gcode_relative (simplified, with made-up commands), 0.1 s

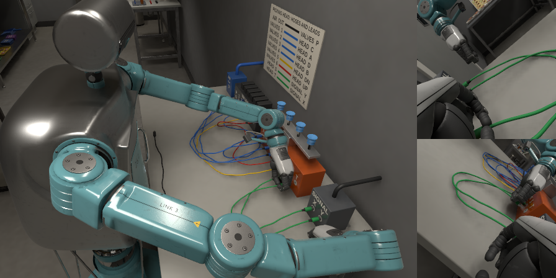R 592 -282 35, 0 -1 -100, -9 100 -1, 7, tips 18 31 106, 18 64 108, 6 43 74. L 571 -32 36, 1 -12 -99, -23 96 -12, 0, tips 17 -38 105, 20 -53 108, 6 -45 63. Base. Camera 262 -648 716, 10 79 -60, 99 -12 0

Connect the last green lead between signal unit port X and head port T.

T1 G91 G1 X0.0 Y0.0 Z0.0 A0.0 B0.0 C0.0 S7.6
T2 G91 G1 X1.0 Y0.2 Z-0.1 A1.1 B0.3 C1.0 S0.1
